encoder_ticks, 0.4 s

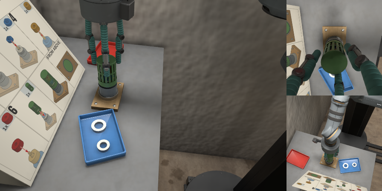R joints 32 -27 40 107 -9 38 -148, 559 -119 132, 0 0 -100, -73 -68 0, 61. Torso joints 851. Base. Camera 438 352 485, 2 -71 -70, -99 -9 7
2416,1742,2506,3267,1941,2476,361,61,851,0,0,2048

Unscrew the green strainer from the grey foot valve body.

2354,1828,2496,3290,1943,2460,922,61,851,0,0,2048
